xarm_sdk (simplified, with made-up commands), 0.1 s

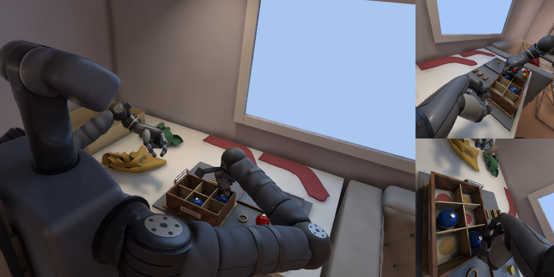R 547 -74 859, 9 -17 -98, 62 78 -8, 4, tips 17 33 106, 18 61 108, 7 43 74, -10 40 66, -21 39 60. L 506 201 929, -36 -65 -67, -88 48 1, 13, tips 15 -33 124, 24 -61 125, 7 -61 125, -10 -40 66, -21 -39 60. Base. Camera -157 -460 1522, 73 49 -49, 58 -81 6
right.set_servo_cartesian([547.5, -73.5, 859.0, -175.5, 10.0, 142.3])
right.set_gripper_position(38)
right.move_thumb(17.4, 32.9, 106.4)
right.move_index(18.4, 61.2, 108.2)
right.move_middle(6.6, 43.1, 73.8)
right.move_ring(-9.8, 40.3, 65.9)
right.move_little(-21.3, 38.9, 59.6)
left.set_servo_cartesian([505.8, 200.8, 929.0, 179.5, -48.2, -118.0])
left.set_gripper_position(114)
left.move_thumb(14.7, -33.0, 123.7)
left.move_index(23.9, -60.8, 125.2)
left.move_middle(6.8, -61.1, 124.9)
left.move_ring(-9.5, -40.0, 65.7)
left.move_little(-21.4, -38.8, 59.6)
base.move(0.0, 0.0, 0.0)

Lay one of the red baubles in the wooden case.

right.set_servo_cartesian([548.4, -115.1, 865.6, -176.2, -0.9, 141.7])
right.set_gripper_position(36)
right.move_middle(6.6, 43.2, 74.5)
right.move_ring(-9.9, 40.3, 66.1)
right.move_little(-21.0, 39.0, 59.6)
left.set_servo_cartesian([505.7, 200.5, 929.1, 179.4, -48.1, -118.0])
left.set_gripper_position(116)
left.move_thumb(14.7, -33.0, 123.8)
left.move_middle(6.8, -61.1, 124.8)
left.move_ring(-9.5, -39.9, 65.7)
left.move_little(-21.6, -39.4, 59.2)
